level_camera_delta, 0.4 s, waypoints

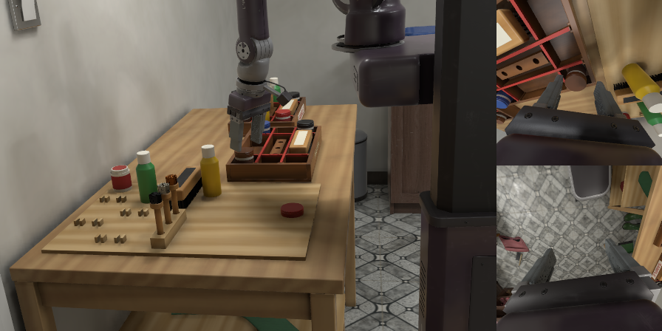R 576 126 1258, 0 100 0, -100 0 9, 94. L -34 385 1272, -16 98 15, -68 0 -73, 60. Base. Camera 480, -3 33 94, 100 8 0

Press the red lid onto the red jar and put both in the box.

R500500499500500500500 L553514361502450496500 B500500500
